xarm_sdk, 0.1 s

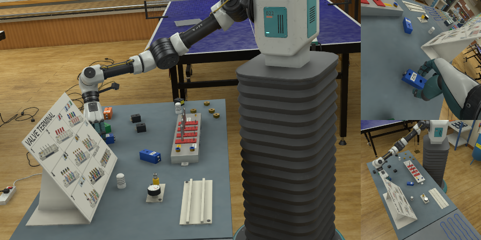R 435 -579 28, 0 0 -100, 71 71 0, 44, tips 16 17 124, 24 77 125, 6 76 125, -10 40 66, -21 39 59. Base. Camera 1790 741 795, -77 -53 -36, -54 84 -9
arm.set_servo_cartesian([435.4, -578.7, 28.4, 179.8, 0.1, 135.0])
arm.set_gripper_position(393)
arm.move_thumb(15.5, 16.9, 124.3)
arm.move_index(23.7, 76.7, 125.4)
arm.move_middle(6.5, 76.0, 125.1)
arm.move_ring(-9.6, 40.3, 65.9)
arm.move_little(-21.1, 38.9, 59.2)
base.move(0.0, 0.0, 0.0)

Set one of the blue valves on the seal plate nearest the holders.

arm.set_servo_cartesian([435.4, -578.7, 28.5, 179.8, 0.1, 135.0])
arm.set_gripper_position(201)
arm.move_thumb(14.5, 28.9, 124.3)
arm.move_index(23.7, 64.7, 125.4)
arm.move_middle(6.5, 64.0, 125.1)
arm.move_ring(-9.7, 40.3, 65.5)
arm.move_little(-21.0, 39.4, 58.4)
base.move(-0.1, -0.3, 0.0)
